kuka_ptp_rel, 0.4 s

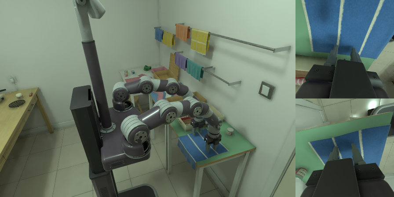R joints -12 77 12 50 0 40 101, 571 -84 28, 1 0 -100, -100 -1 -1, 43. L joints -11 78 9 53 0 40 -79, 568 91 27, -1 0 -100, -100 -1 1, 43. Torso joints 789. Base. Camera -22 -773 927, 22 84 -50, 96 -29 -6

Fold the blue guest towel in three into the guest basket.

R: PTP_REL {A1 0.09, A2 2.38, A3 -0.36, A4 -1.71, A5 0.01, A6 -0.30, A7 -0.09}
L: PTP_REL {A1 -0.14, A2 2.28, A3 -0.37, A4 -1.81, A5 0.00, A6 -0.10, A7 0.14}
